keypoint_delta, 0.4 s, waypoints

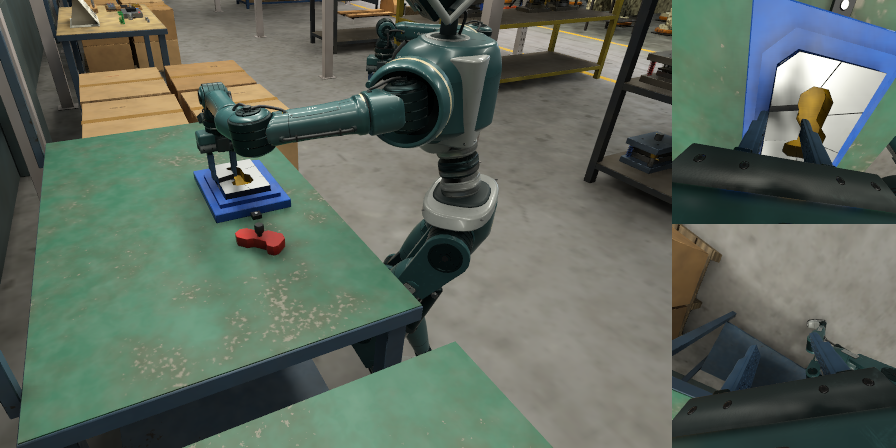R 169 494 1644, 1 100 1, 97 0 -26, 70. L -293 568 1138, 2 100 -4, 90 0 43, 43. Base. Camera 632, 1 54 84, 100 -1 0

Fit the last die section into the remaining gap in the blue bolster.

R500500500 L501508500490500496508500504 B500500500
